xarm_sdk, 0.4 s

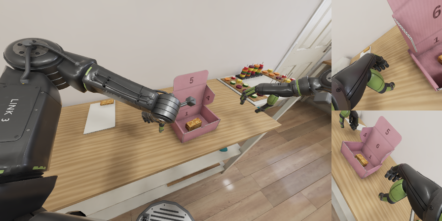R 528 -313 174, 11 17 -98, 55 81 21, 51, tips 15 14 124, 21 80 125, 4 80 125, -13 80 122, -28 83 109. L 416 92 112, 3 2 -100, -81 -58 -4, 51, tips 15 -14 124, 21 -79 126, 4 -80 125, -13 -80 122, -27 -82 109. Base. Head 8 43. Camera 105 10 497, 72 10 -68, 14 -99 0
right.set_servo_cartesian([528.2, -312.9, 174.0, 167.9, -0.2, 146.1])
right.set_gripper_position(454)
right.move_thumb(15.1, 13.8, 124.5)
right.move_index(21.1, 80.0, 125.3)
right.move_middle(3.9, 80.0, 125.3)
right.move_ring(-12.7, 80.5, 121.8)
right.move_little(-27.7, 82.7, 109.1)
left.set_servo_cartesian([416.1, 91.6, 111.8, -177.7, -0.1, -54.6])
left.set_gripper_position(449)
left.move_thumb(15.1, -13.8, 124.3)
left.move_index(21.3, -79.1, 125.7)
left.move_middle(3.6, -80.0, 125.3)
left.move_ring(-12.6, -80.2, 121.9)
left.move_little(-27.0, -82.1, 109.4)
base.move(0.0, 0.0, 0.0)
head.move(7.9, 43.0)

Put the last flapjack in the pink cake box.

right.set_servo_cartesian([527.8, -313.5, 174.0, 168.0, -0.2, 146.0])
right.set_gripper_position(458)
right.move_thumb(15.2, 13.5, 124.5)
right.move_index(21.1, 80.8, 125.3)
right.move_middle(4.0, 80.1, 125.3)
right.move_ring(-12.7, 80.7, 121.8)
right.move_little(-27.5, 82.5, 109.0)
left.set_servo_cartesian([464.8, 179.3, 109.9, -178.1, 0.1, -56.9])
left.set_gripper_position(451)
left.move_thumb(15.1, -13.6, 124.3)
left.move_index(21.3, -79.3, 125.7)
left.move_middle(3.7, -80.0, 125.2)
left.move_ring(-12.6, -80.3, 121.9)
left.move_little(-27.1, -82.3, 109.3)
head.move(7.8, 43.0)
